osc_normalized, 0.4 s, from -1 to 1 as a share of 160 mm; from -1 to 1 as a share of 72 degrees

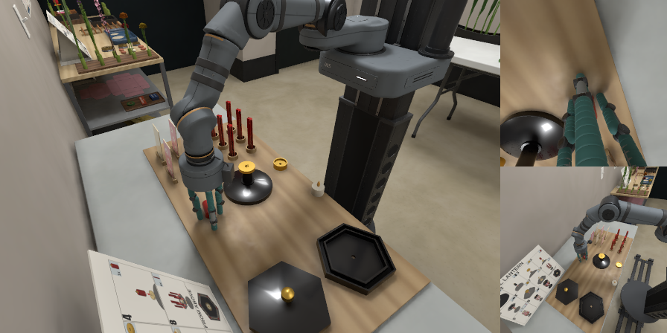R 653 104 26, 0 0 -100, 95 30 0, 48. Base. Camera 808 582 594, -39 -67 -63, -85 53 -3

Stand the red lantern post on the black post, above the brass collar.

[-0.002, -0.002, -0.002, 0.002, 0.003, 0.000, 0.44, 0.000, 0.000, 0.000]
